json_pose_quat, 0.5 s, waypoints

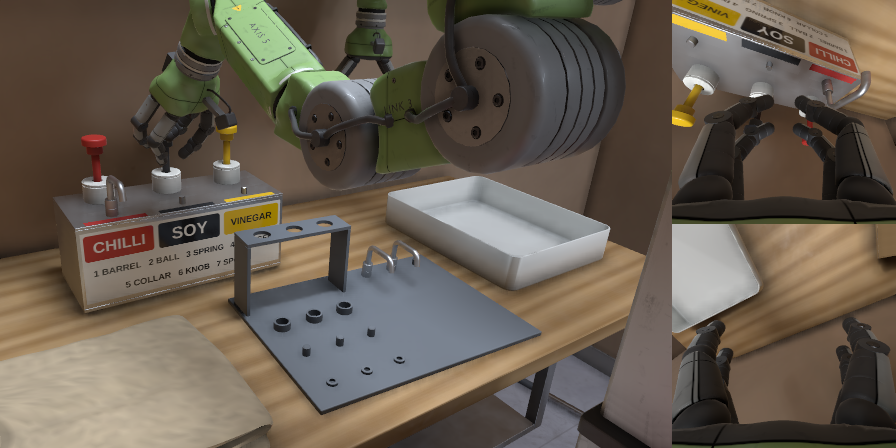R 717 -233 257, 0 0 -100, 39 92 0, 126, tips 18 -74 147, 18 74 147, -18 74 147, -18 -74 147. L 593 234 248, 52 11 -85, -30 95 -6, 22, tips 18 19 147, 18 -19 146, -18 -19 146, -18 19 146. Base. Camera -247 537 501, 74 -55 -39, -57 -82 6
{"right": {"position": [0.717, -0.233, 0.257], "rotation": [0.001, -0.197, -0.980, -0.001], "gripper": 0.126, "thumb": [0.018, -0.074, 0.147], "index": [0.018, 0.074, 0.147], "middle": [-0.018, 0.074, 0.147], "ring": [-0.018, -0.074, 0.147]}, "left": {"position": [0.593, 0.234, 0.248], "rotation": [0.276, -0.152, 0.949, 0.015], "gripper": 0.022, "thumb": [0.018, 0.019, 0.147], "index": [0.018, -0.019, 0.146], "middle": [-0.018, -0.019, 0.146], "ring": [-0.018, 0.019, 0.146]}, "base": [0.000, 0.000, 0.000]}

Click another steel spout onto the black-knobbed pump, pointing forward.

{"right": {"position": [0.718, -0.233, 0.257]}, "left": {"position": [0.532, 0.046, 0.204], "rotation": [0.293, -0.138, 0.946, 0.021], "gripper": 0.023, "ring": [-0.018, 0.020, 0.146]}}
